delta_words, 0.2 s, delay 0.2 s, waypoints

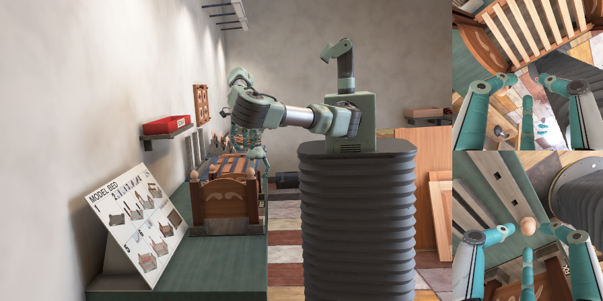R 119 427 1654, 0 100 0, 39 0 -92, 46, tips 0 -31 147, 27 15 147, -27 16 146. L 53 206 1260, 0 100 6, 11 -6 99, 38, tips 0 28 147, 23 -13 147, -23 -13 146. Base. Camera 506, -1 17 98, 100 8 0

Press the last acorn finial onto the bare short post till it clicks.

R down 36 tipaway 0 close 10t500505500i495497500m503498500 L right 0 ccw 1 open 1t500500500i500500500m500500500 B500500500
